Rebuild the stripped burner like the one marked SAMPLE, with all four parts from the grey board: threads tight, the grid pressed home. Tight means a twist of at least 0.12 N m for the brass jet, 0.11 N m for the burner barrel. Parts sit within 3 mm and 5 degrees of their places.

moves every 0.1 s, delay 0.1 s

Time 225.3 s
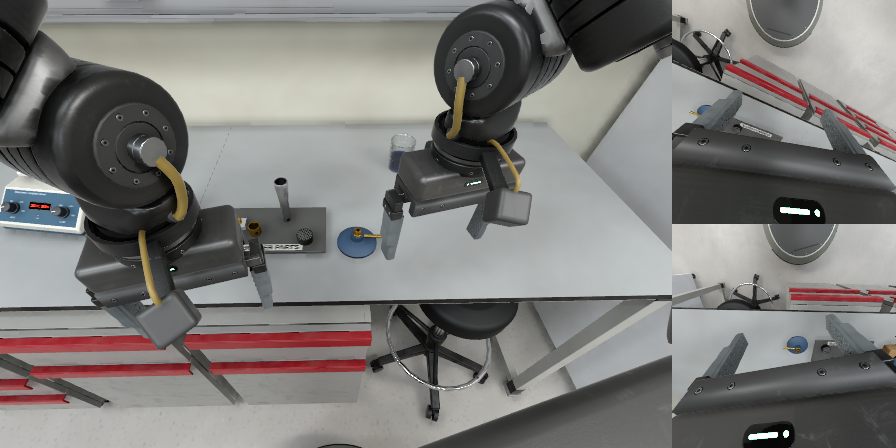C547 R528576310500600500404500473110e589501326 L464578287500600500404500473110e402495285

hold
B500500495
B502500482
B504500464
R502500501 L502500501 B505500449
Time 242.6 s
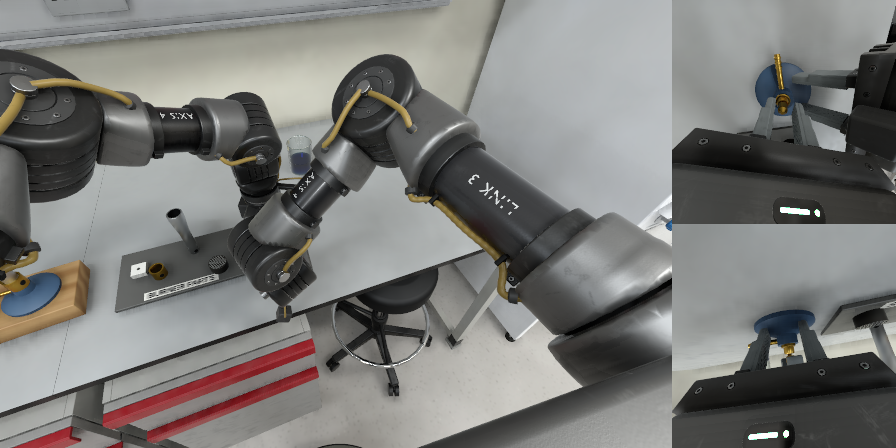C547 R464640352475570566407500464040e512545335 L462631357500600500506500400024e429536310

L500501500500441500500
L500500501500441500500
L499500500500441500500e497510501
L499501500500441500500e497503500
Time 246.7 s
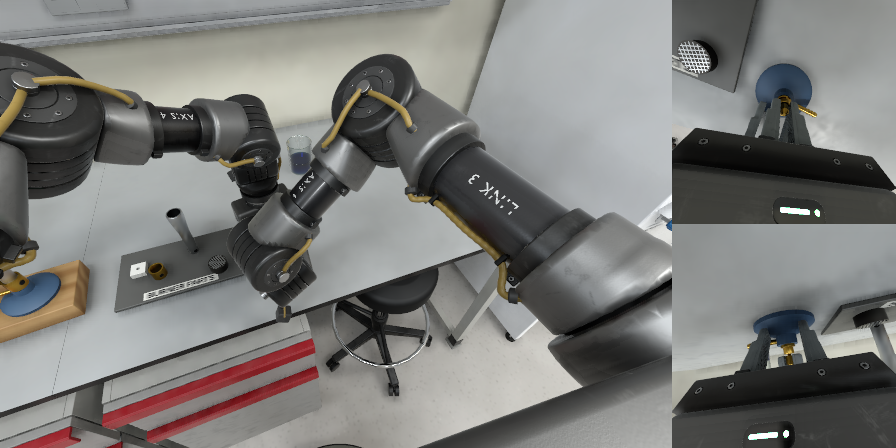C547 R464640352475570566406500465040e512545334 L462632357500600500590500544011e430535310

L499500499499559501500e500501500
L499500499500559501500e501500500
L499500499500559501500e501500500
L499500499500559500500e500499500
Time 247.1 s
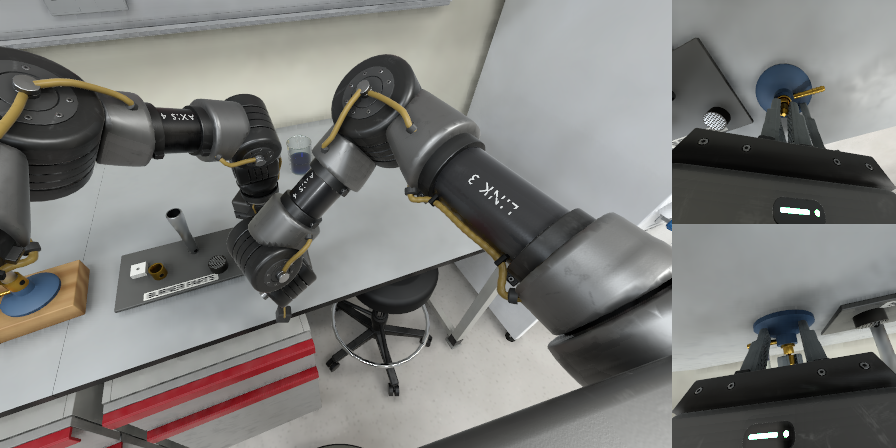C547 R464640352475570566406500465040e512545334 L462632357500600500594500466011e430536310

L499500499499559500500e501499500
L499500499500559501500e501499500
L499500499500559501500e499500500
L498500499500558500500e498500500
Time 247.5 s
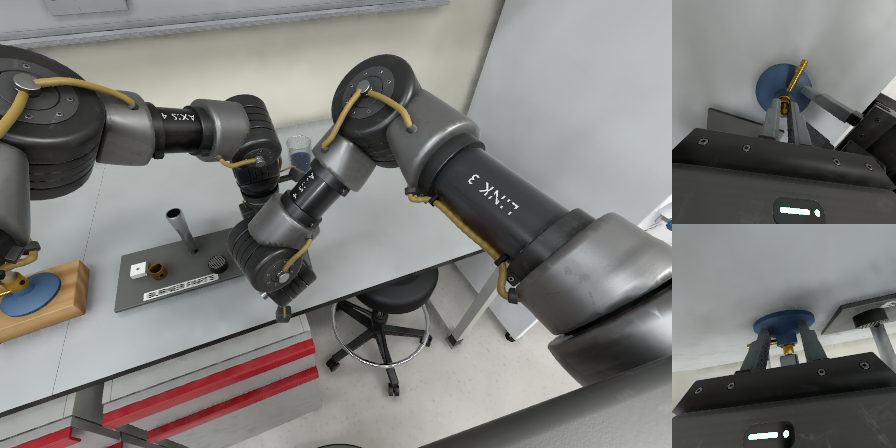C547 R464640352475570566406500465040e512545334 L462632357500600500540500408011e430535310

L498500499499559500500e498502500
L498500499500559501500
R501502501 L499500500500560501500
L499500500500553500500
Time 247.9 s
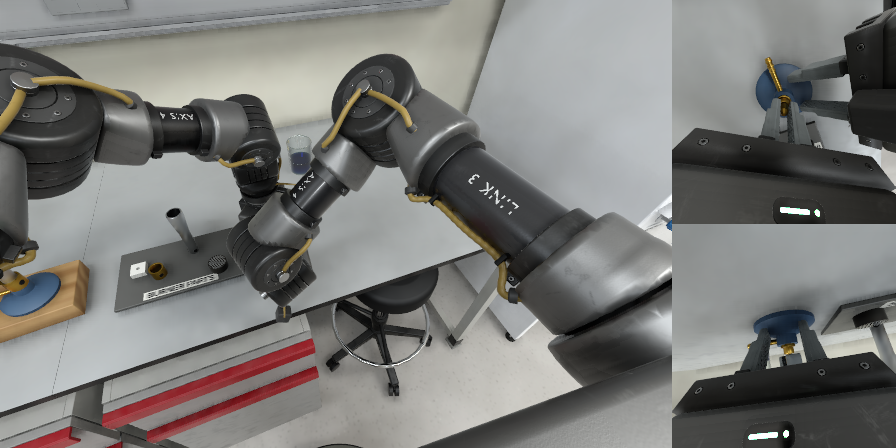C547 R464640352475570566406500465040e512545334 L462632357500600500462500407012e430535310

L499500500500543500500
L499500500500527501500
L499500500500513501500
L499500500500504500513
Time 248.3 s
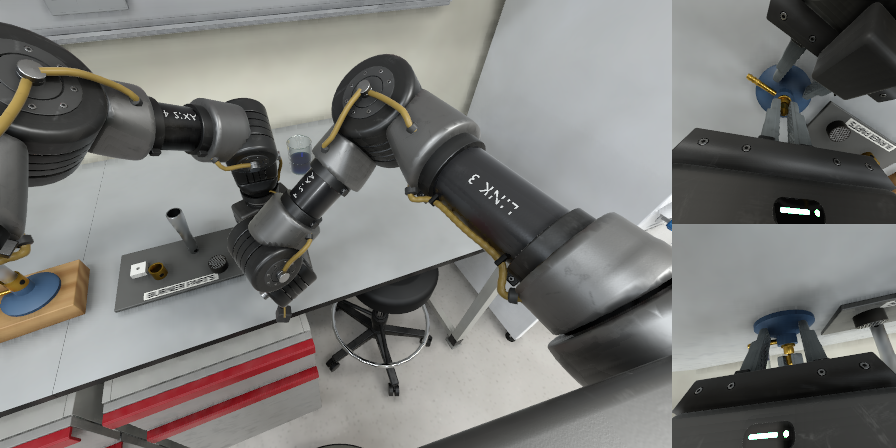C547 R464640352475570567406499465040e512545334 L462632357500600500421500438012e432531309

hold
hold
hold
hold
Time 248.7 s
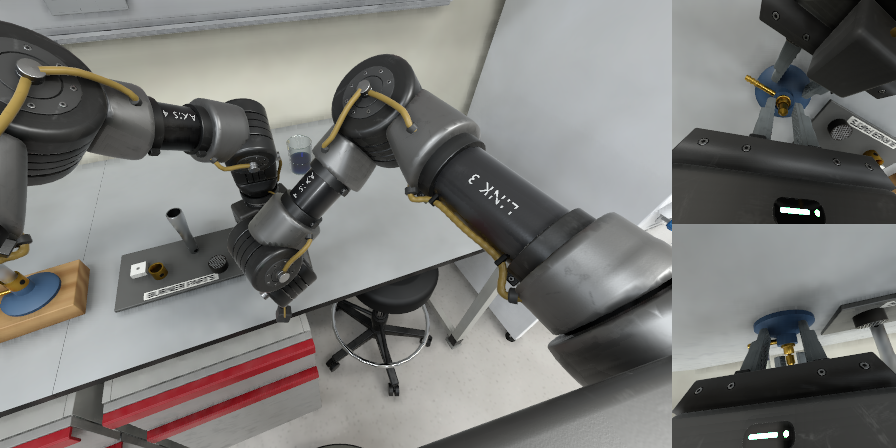C547 R464640352475570567406500465040e512545334 L462632357500600500420500440025e432531309

hold
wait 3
L500500500500483500500
L500500500500465500500
L500500501500451500500
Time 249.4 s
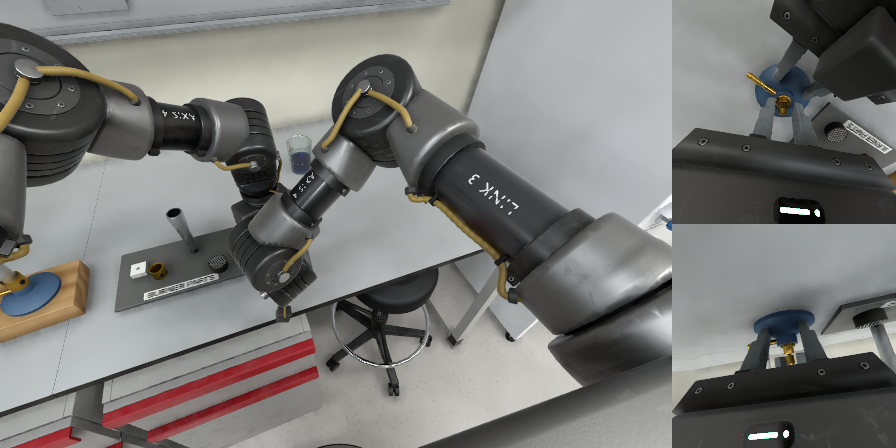C547 R464640352475570567406500465040e512545334 L462632357500600500430500429025e432531309

L500501501500445500500
L500501501500442500500
L500501500500442500500
L500500500500441500500
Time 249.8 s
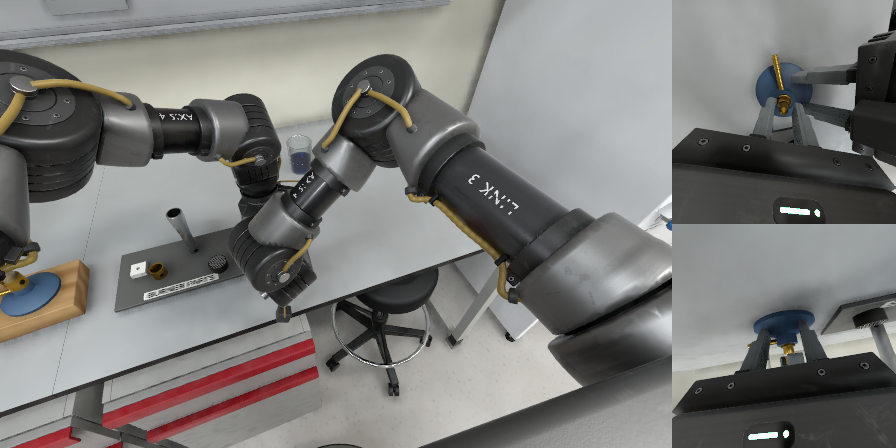C547 R464640352475570567406500465040e512545334 L462632357500600500497500400025e429536310

L500500500500441500500
L500500500500441500500
L500500501500441500500
L500501500500441500500e500506501
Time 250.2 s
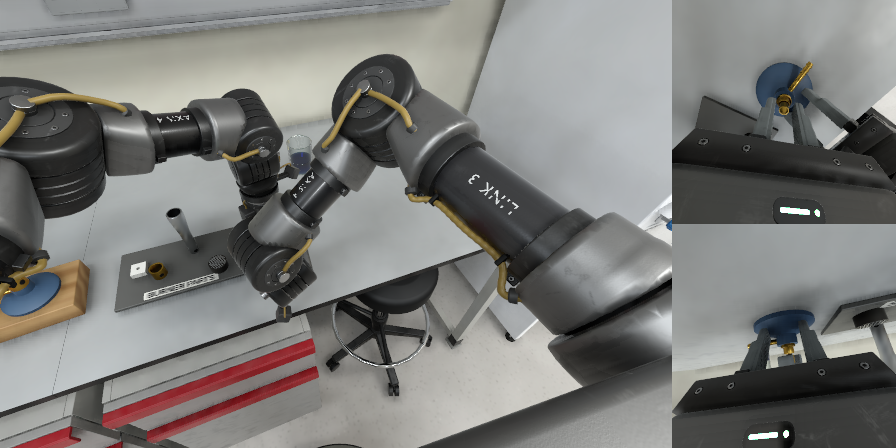C547 R464640352475570567406500465040e512545334 L462632357500600500570500428025e427542311

L500500500500441500500e500499500
L501500500500441500500e502498500
L501500501500441499500e501501500
L500500501500442499500e500500500
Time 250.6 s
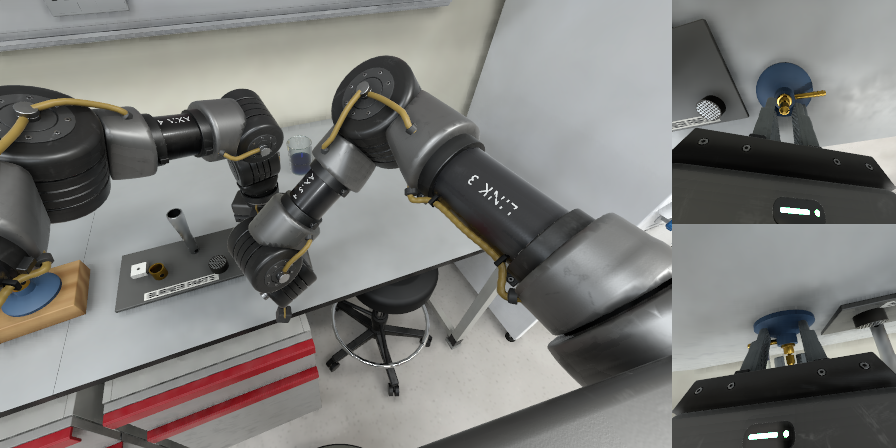C547 R464640352475570567406500465040e512545335 L462632357500600500600500501025e427543311

L500501501500441500500e500500500
L500500500500441500500e501499500
L500500500500441500500e500500500
L500500500500440500500e499501500
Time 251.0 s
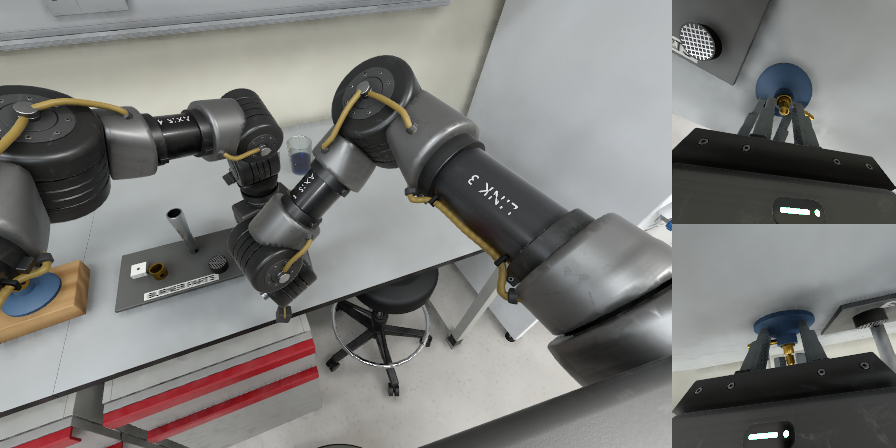C547 R464640352475570567406500465040e512545334 L462632357500600500569500573025e427543311

L500501500500441500500e501499500
L500501501500442500500e502499500
L500500501500442500500e500500500
L500500500500441500500e500501500
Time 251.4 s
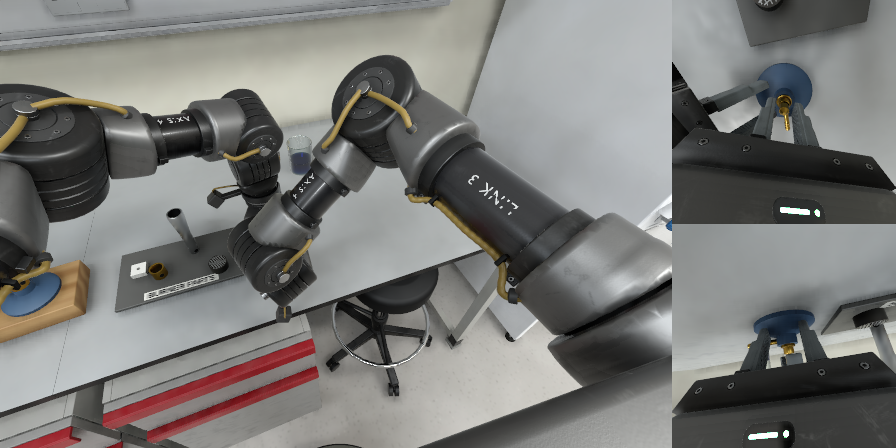C547 R464640352475570567406500465040e512545334 L462632357500600500495500600025e427543311

L500500500500443500500e500500500
L500500501500452500500e500500500
L500500501500465499500
L500500500500480499500
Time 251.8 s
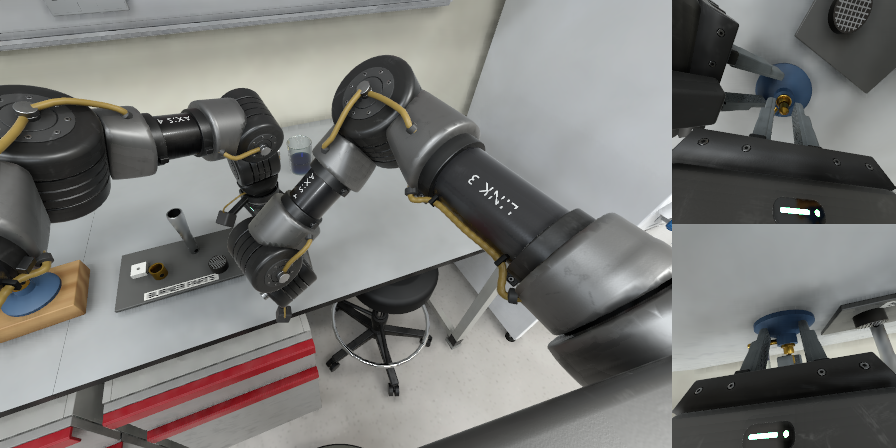C547 R464640352475570567406500465040e512545334 L462632357500600500431500573025e427543311

hold
hold
L501501501500500500476
hold
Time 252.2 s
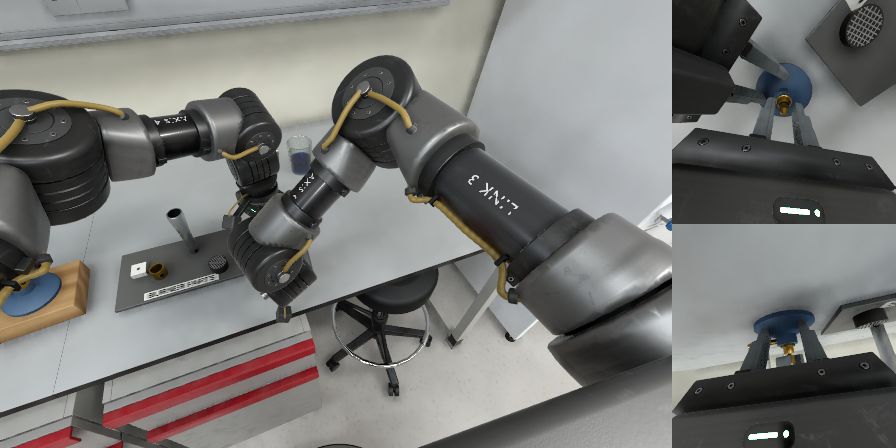C547 R464640352475570567406500465040e512545334 L462632357500600500423500564025e426544311

hold
L500500500
L500500500500503500500
L500500500500517500500
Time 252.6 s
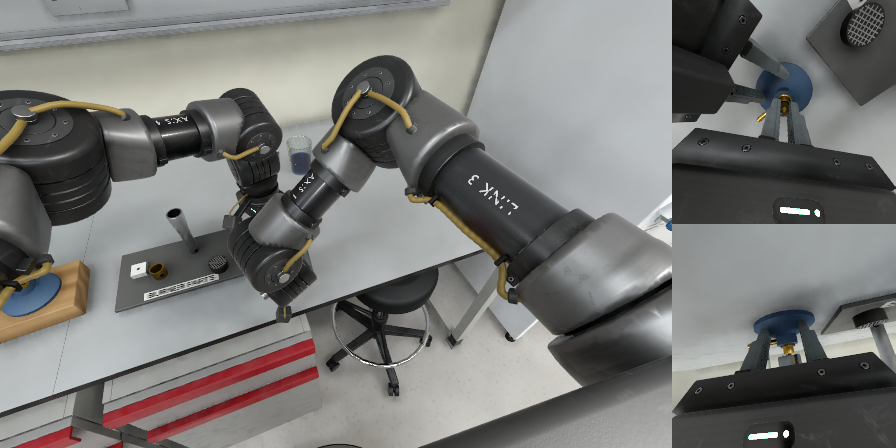C547 R464640352475570567406500465040e512545334 L462632357500600500423500564011e427544311

L500500500500533501500e505488499
L500500500500548501500
L500500500500554501500
L500500500500558501500
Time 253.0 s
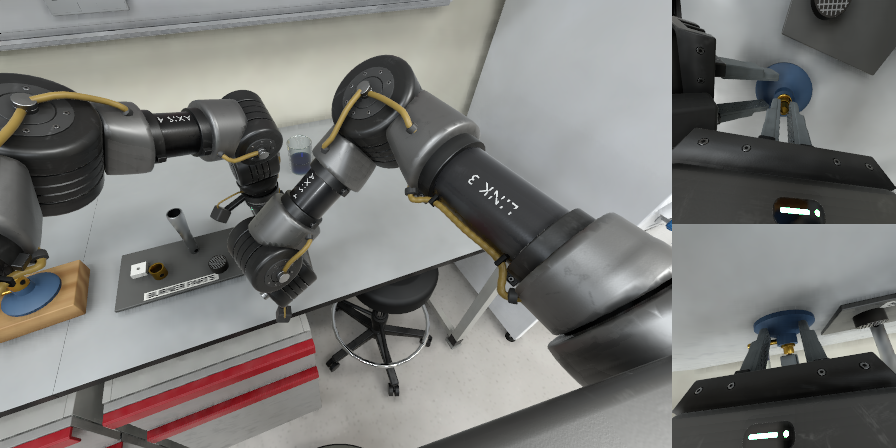C547 R464640352475570567406500465040e512545335 L462632357500600500461500592011e428541311

L500500500500559501500
L500500500500559501500
L500500500500559501500e504494499
L500500500500559500500e502498500
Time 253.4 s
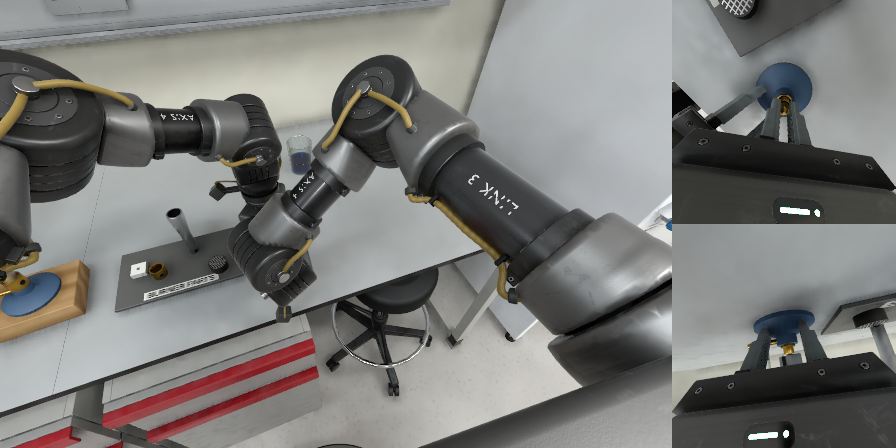C547 R464640352475570567406500465040e512545334 L462632357500600500540500592011e430536310

L500500501500559500500e500500500
L500500501500559500500e500500500
L500500501500559500500e499501500
L500500501500558500500e499501500
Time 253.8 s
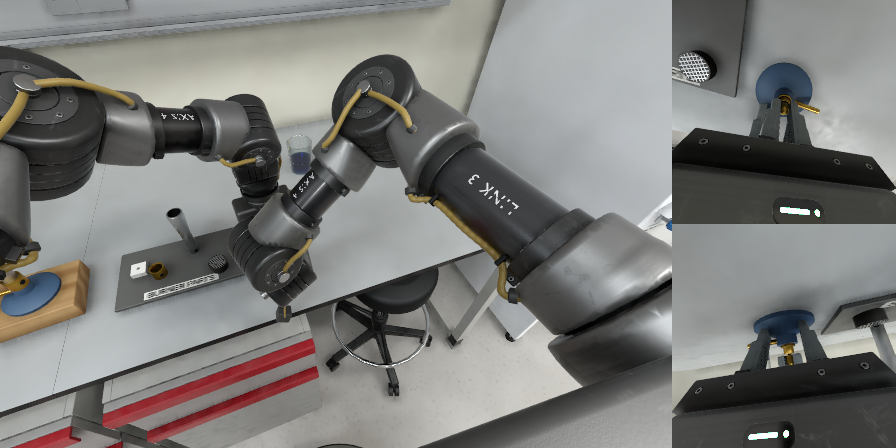C547 R464640352475570567406500465040e512545335 L462632357500600500594500535011e430536310

L500500501500559501500e500501500
L500500501500559501500e501500500
L500500501500559500500e501499500
L500500501500559500500e500500500
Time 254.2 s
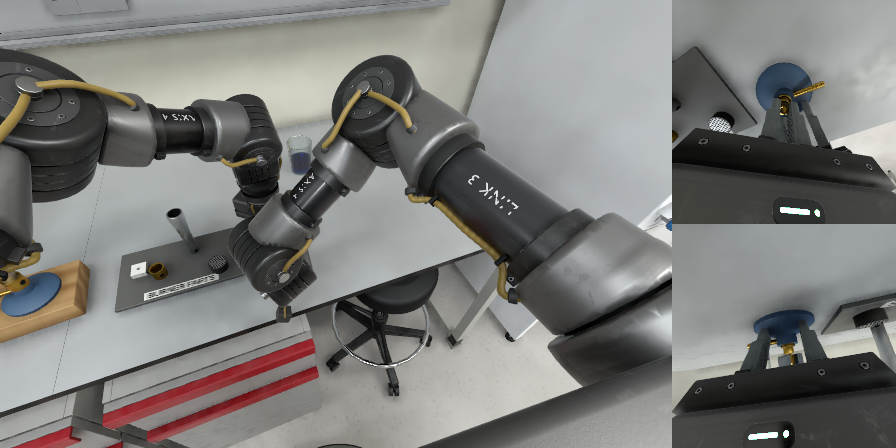C547 R464640352475570567406500465040e512545334 L462632357500600500590500457011e430536310

L500500501500559500500e500500500
L500500500500559500500e500499500
L500500500500560500500e500499500
L500500500500559500500e498501500
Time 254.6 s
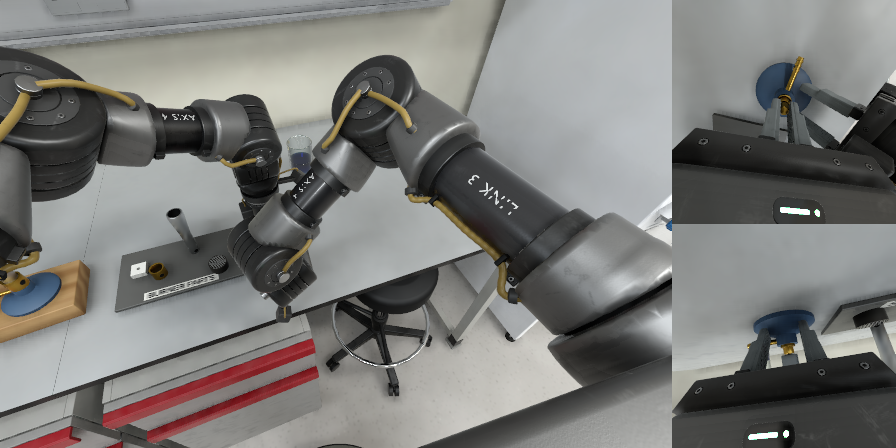C547 R464640352475570567406500465040e512545334 L462632357500600500531500405011e430536310

L500500500500559500500
L501500500500559500500
L501500500500557500500
L501500500500549500500
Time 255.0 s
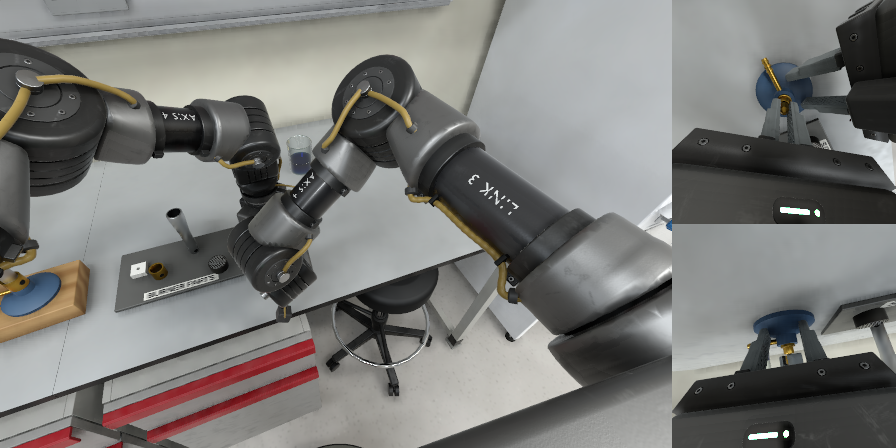C547 R464640352475570567406500465040e512545334 L462632357500600500454500411011e431534310

L500500500500536500500
L500500500500520500500
L500500500500508500513
hold
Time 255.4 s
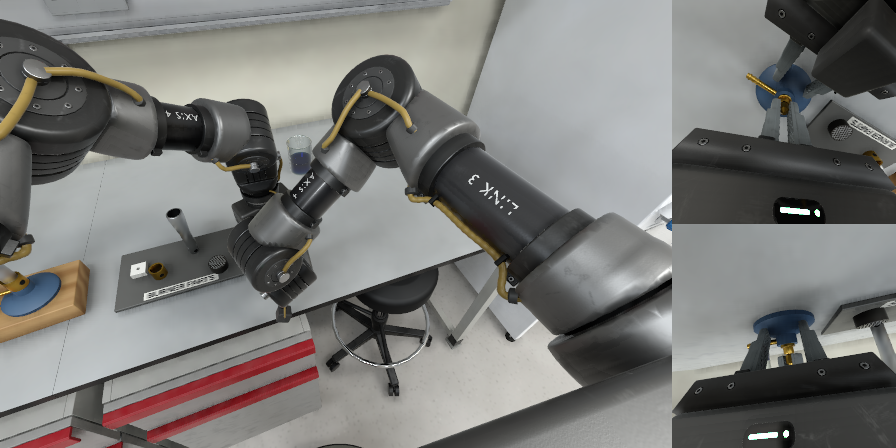C547 R464640352475570567406500465040e512545334 L462632357500600500421500439011e433531309

hold
L500500500
hold
hold
L500500501500483500500
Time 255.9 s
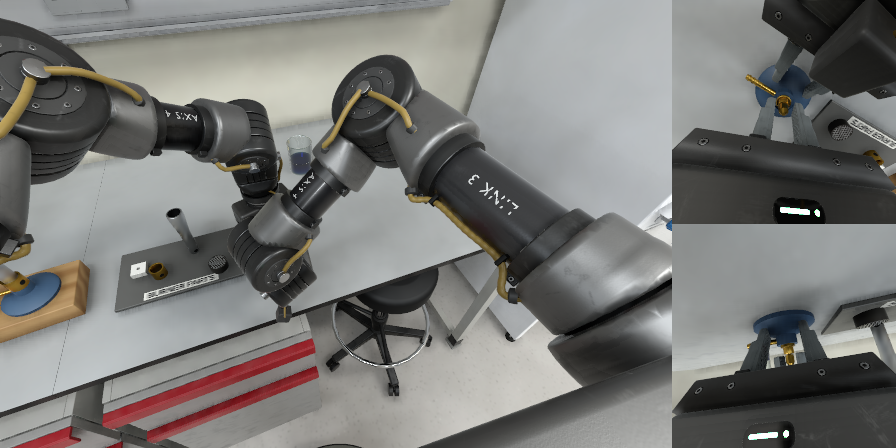C547 R464640352475570567406500465040e512545334 L462632357500600500420500439024e433530309

L500500501500465500500
L500500500500451500500
L499501500500445500500
L500501500500442500500
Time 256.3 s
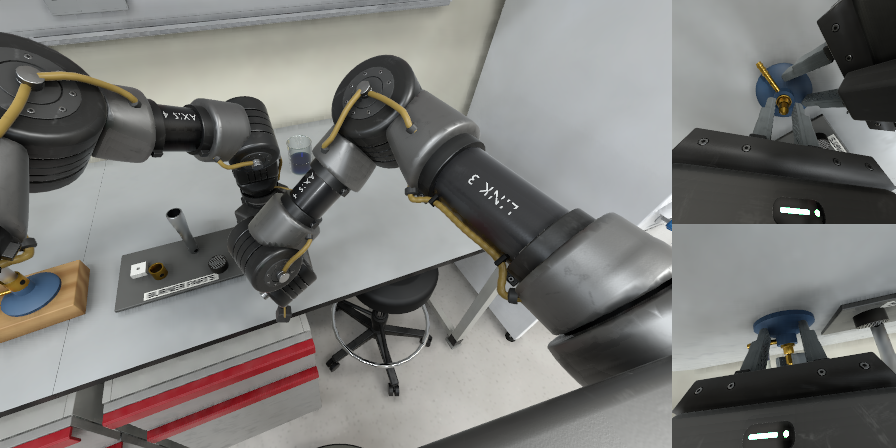C547 R464640352475570567406500465040e512545334 L462632357500600500458500409024e432533310

L500500500500442500500
L500500501500441500500
L500500500500441500500
L500500500500441500500
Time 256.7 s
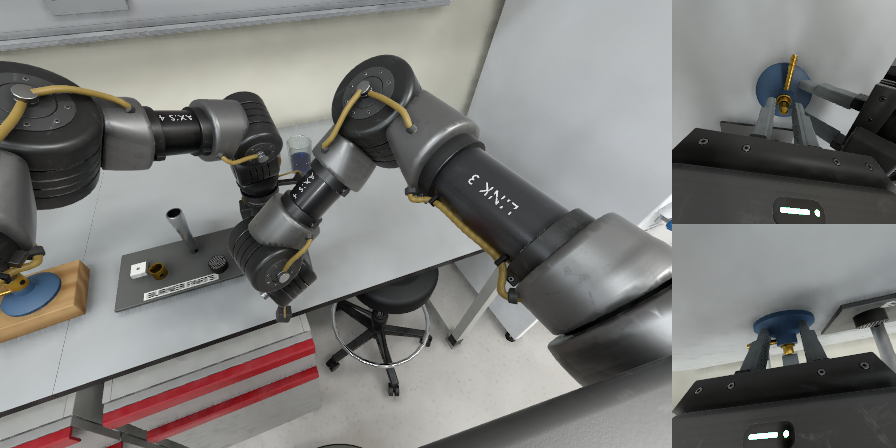C547 R464640352475570567406500465040e512545334 L462632357500600500536500407024e429538311

L500500500500442500500
L500501500500442500500e499509501
L500501500500441500500e499501500
L501500500500442500500e501499500
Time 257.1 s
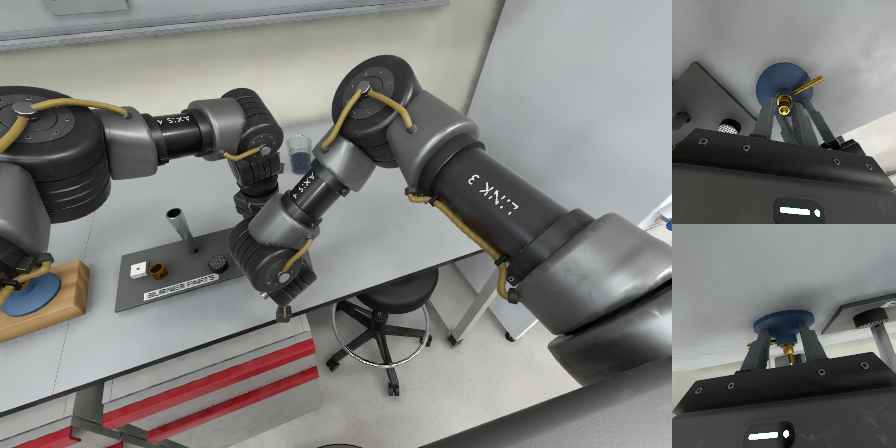C547 R464640352475570567406500465040e512545334 L462632357500600500592500462024e427544311

L501500501500442500500e501499500
L500500501500441500500e500500500
L500501501500441500500e499501500
L500500500500441500500e499501500
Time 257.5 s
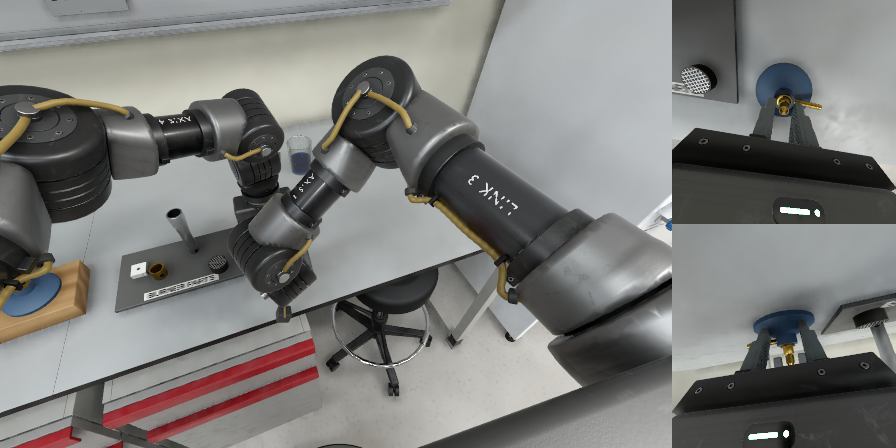C547 R464640352475570567406500465040e512545335 L462632357500600500592500540024e427543311

L500500500500441500500e500500500
L500500500500441500500e500498500
L500500500500440499500e500500500
L500500500500441499500e500501500
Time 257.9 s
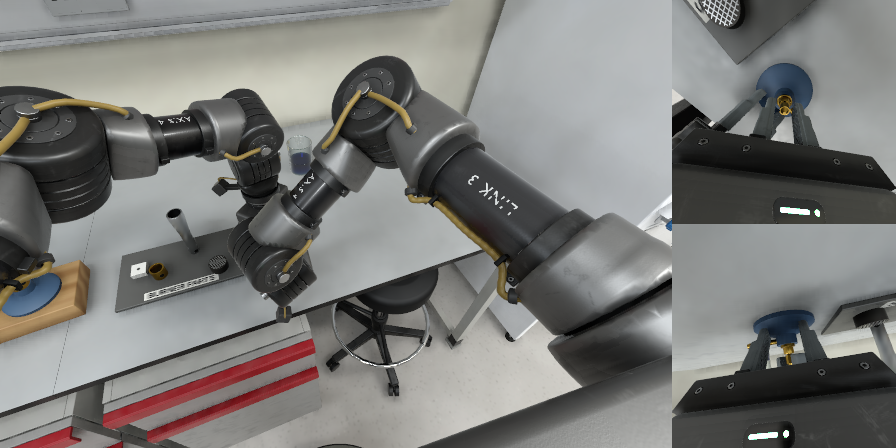C547 R464641352475570567406500465040e512546334 L462632357500600500535500594024e427544311

L500501500500441500500e501501500
L500500501500441500500e502498500
L500500501500443500500e500499500
L500500500500452500500
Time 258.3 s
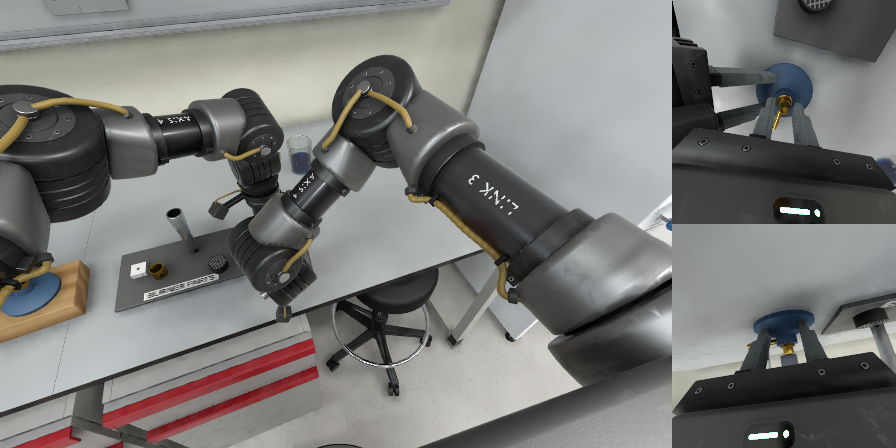C547 R464640352475570567406500465040e512545334 L463632357500600500457500590024e427543311

L500501500500464500500e501500500
L500501500500480500500
hold
hold
